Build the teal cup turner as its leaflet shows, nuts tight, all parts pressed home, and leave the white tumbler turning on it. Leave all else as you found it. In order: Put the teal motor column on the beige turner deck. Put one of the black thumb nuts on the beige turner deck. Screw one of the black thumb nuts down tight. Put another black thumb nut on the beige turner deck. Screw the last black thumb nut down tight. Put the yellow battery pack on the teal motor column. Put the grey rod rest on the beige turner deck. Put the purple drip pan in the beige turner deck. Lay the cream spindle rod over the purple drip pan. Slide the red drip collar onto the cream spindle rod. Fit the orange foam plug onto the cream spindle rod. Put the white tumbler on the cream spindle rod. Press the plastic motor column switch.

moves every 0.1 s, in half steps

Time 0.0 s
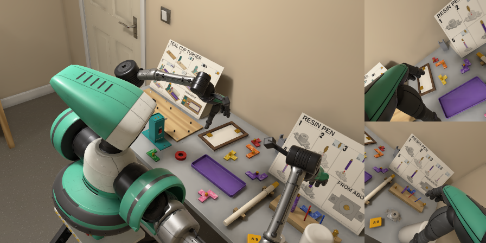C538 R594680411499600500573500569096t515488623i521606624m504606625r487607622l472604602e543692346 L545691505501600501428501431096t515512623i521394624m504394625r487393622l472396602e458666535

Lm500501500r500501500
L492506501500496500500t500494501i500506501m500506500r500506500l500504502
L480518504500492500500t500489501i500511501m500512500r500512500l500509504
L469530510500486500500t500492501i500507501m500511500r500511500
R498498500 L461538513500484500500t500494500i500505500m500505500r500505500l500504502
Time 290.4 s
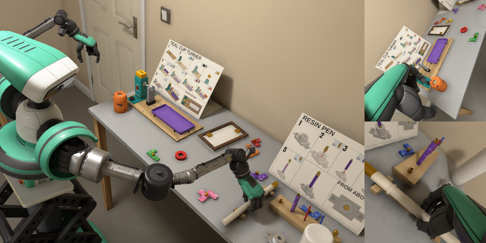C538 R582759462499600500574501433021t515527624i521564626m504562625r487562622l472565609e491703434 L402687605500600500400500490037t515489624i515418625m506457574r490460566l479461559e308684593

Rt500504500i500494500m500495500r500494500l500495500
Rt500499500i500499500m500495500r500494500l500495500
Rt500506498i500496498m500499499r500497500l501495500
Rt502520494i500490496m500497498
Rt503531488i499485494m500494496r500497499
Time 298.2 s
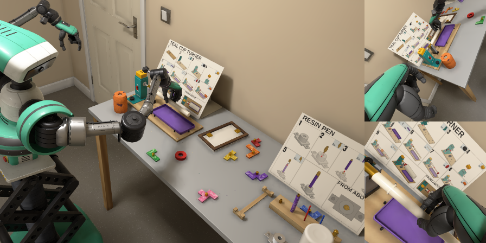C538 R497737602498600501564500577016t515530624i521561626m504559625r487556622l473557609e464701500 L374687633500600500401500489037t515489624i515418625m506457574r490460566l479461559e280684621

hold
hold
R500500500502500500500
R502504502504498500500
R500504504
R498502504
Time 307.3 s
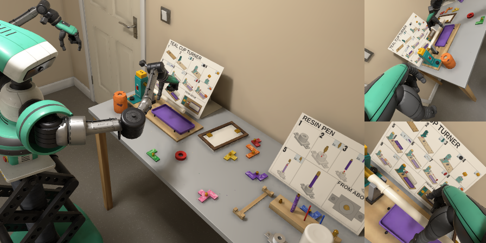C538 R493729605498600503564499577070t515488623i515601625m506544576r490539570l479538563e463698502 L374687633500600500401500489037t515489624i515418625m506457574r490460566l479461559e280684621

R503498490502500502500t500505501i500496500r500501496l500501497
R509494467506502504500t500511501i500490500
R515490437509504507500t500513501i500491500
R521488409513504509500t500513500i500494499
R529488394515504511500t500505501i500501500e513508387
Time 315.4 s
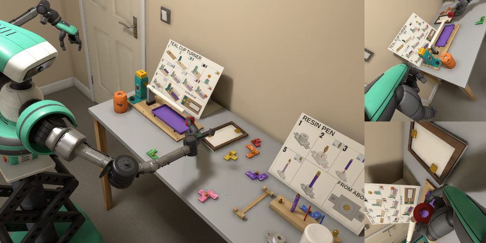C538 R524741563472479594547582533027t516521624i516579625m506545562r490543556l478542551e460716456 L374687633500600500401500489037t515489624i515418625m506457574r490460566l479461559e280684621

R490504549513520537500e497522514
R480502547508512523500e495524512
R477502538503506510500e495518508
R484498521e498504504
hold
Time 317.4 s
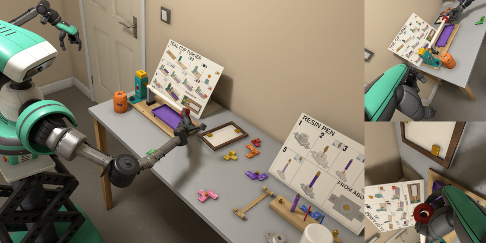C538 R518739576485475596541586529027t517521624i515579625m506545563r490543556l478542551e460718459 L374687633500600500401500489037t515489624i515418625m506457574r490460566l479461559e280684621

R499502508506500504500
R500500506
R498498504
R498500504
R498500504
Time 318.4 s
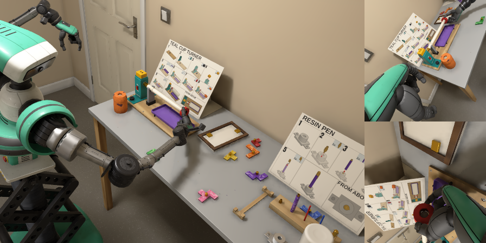C538 R517739579486472595539586531027t517520624i514579625m506545563r490543556l478542551e460720460 L374687633500600500401500489037t515489624i515418625m506457574r490460566l479461559e280684621

R489500513
R491500509
R494500506
hold
hold
hold
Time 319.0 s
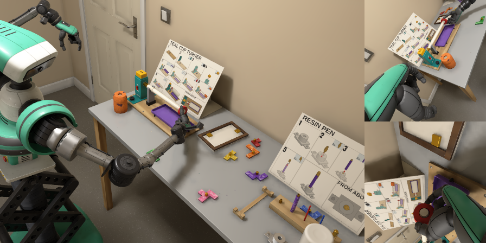C538 R515739581486472595539586531027t517520624i514579625m506545563r490543556l478542551e460719461 L374687633500600500401500489037t515489624i515418625m506457574r490460566l479461559e280684621

R498500504
R484500519
R469500536
R454500552
R447500562
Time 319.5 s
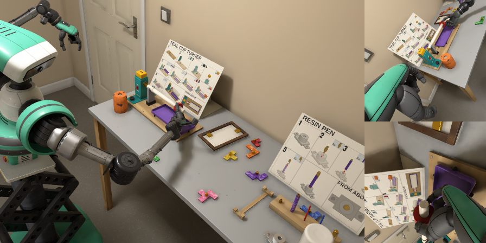C538 R510739587486472595539586531027t517520624i514579625m506545563r490543556l478542551e461719463 L374687633500600500401500489037t515489624i515418625m506457574r490460566l479461559e280684621

R445500564
R445500564
R445500564
R445502564
R445502564
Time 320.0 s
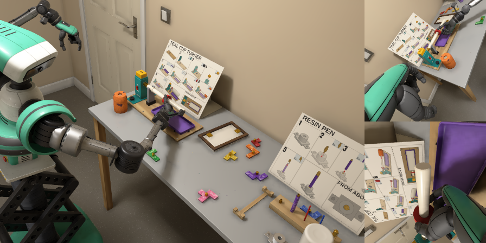C538 R495739604485472595539586532027t517520624i514579625m506545563r490543556l478542551e464714472 L374687633500600500401500489037t515489624i515418625m506457574r490460566l479461559e280684621

R443502564
R445502562
R449502558
R456504549
R467502537
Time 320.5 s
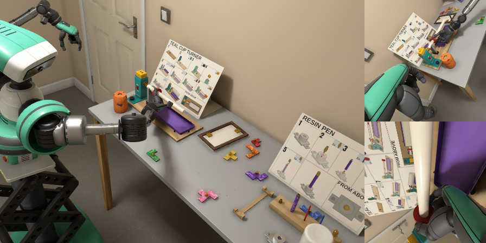C538 R481739620485471595540586532027t517520624i515579625m506545563r490543556l478542551e466695491 L374687633500600500401500489037t515489624i515418625m506457574r490460566l479461559e280684621

R480502521
hold
hold
hold
R496504502
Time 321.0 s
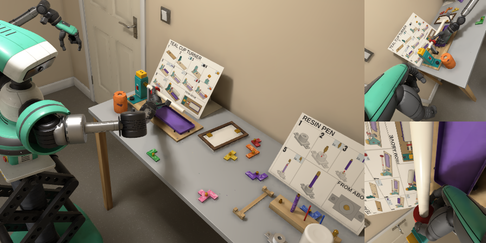C538 R479739621486472595540586532027t517520624i515579625m506545563r490543556l478542551e466693494 L374687633500600500401500489037t515489624i515418625m506457574r490460566l479461559e280684621

R494504506
R491502507
R489502509
R489502511
R489502511
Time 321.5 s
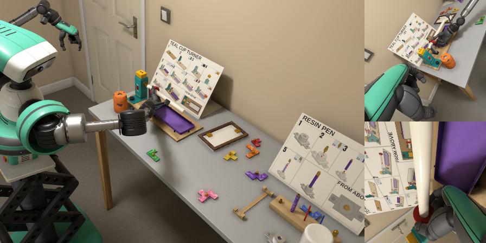C538 R478739623486472595540586532027t518520624i515578625m506545563r490543556l478542551e465692496 L374687633500600500401500489037t515489624i515418625m506457574r490460566l479461559e280684621

R487502513i507453481
R485502515
R483502517
R480502521
R478500522
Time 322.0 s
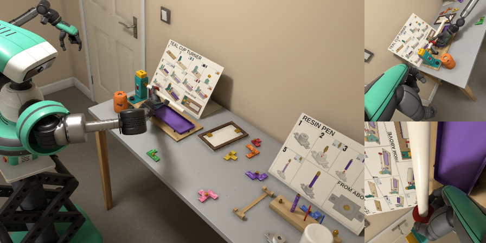C538 R478739623487471595540586532027t520520624i516578625m506545563r490543556l478542551e465692497 L374687633500600500401500489037t515489624i515418625m506457574r490460566l479461559e280684621

R476500526
hold
R498500504500500500500 B500500500
R498500500500498500500
hold
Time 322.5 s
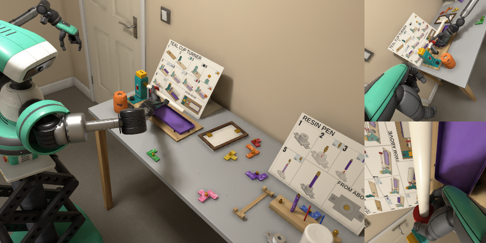C538 R478739624487471595541586532026t519520624i516577624m506545563r490543556l478542551e465692497 L374687633500600500401500489037t515489624i515418625m506457574r490460566l479461559e280684621

R494502504t501545481
hold
hold
R494502502498498502500
R496502500
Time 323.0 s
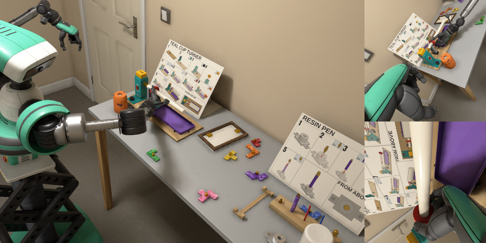C538 R478739623486472595540586531026t519520624i516578624m506545563r490543556l478542551e465692497 L374687633500600500401500489037t515489624i515418625m506457574r490460566l479461559e280684621

R498502498
R500502494
R501502492500498500500
R498500500500500500500
R498502500
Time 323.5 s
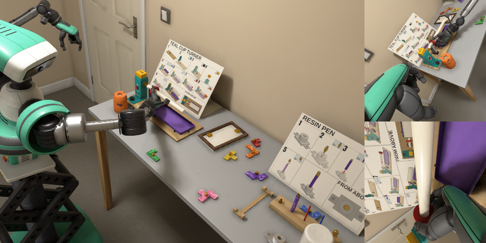C538 R478739623486472595540586531026t519520624i515578624m506545563r490543556l478542551e465692496 L374687633500600500401500489037t515489624i515418625m506457574r490460566l479461559e280684621

hold
hold
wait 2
Rt501534488i504463489
R498504496500498502500t500512498i501487499
Rt500499500i501500500
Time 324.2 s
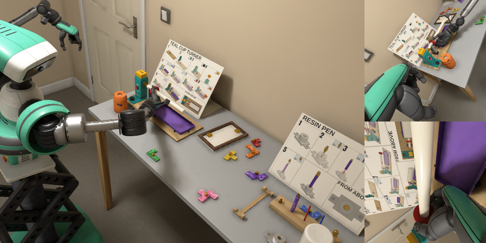C538 R478739623486472595540586532028t519519624i514578625m506545563r490543556l478542551e465692496 L374687633500600500401500489037t515489624i515418625m506457574r490460566l479461559e280684621

Ri502501500
Rt500500499i501502500
R498500498500500500500t499499500i500502500
Rt499495500i500506500m500499502r500499501l500499501
Rt497487500i500511500m500499506r500499502l500499502
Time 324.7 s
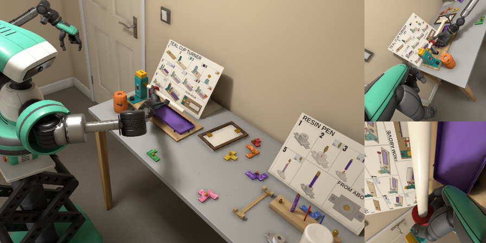C538 R477739623485472595539586531036t519514624i516584625m506544564r490542556l477542551e465693496 L374687633500600500401500489037t515489624i515418625m506457574r490460566l479461559e280684621

Rt496488500i499509501m500498507r500498506l501499504
Rt497494500i500503501m500499507r500499504l501498506
Rt498500500i499498500m500500505r500497504l501499503
Ri500496500m500501504r500498503l500500502
R500500496i500498500r500499503l500500502
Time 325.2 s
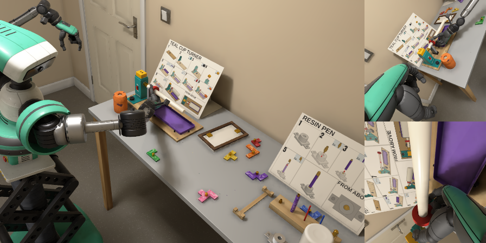C538 R478739623485472595539586532045t515506624i515588625m506544573r490539563l478540557e465693496 L374687633500600500401500489037t515489624i515418625m506457574r490460566l479461559e280684621

R504504478
R506506454r500500502
R509502437r500501501l501500501
R510496429r500501501
R510488427r500501501
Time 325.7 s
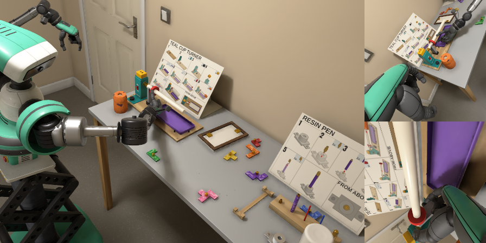C538 R480740609486472595539587531045t515506624i515588626m506544574r490540565l479540559e467693484 L374687633500600500401500489037t515489624i515418625m506457574r490460566l479461559e280684621

R508482428l500499501
R507480440e497490434
R504482454e496494450
R502488474e498498474
hold
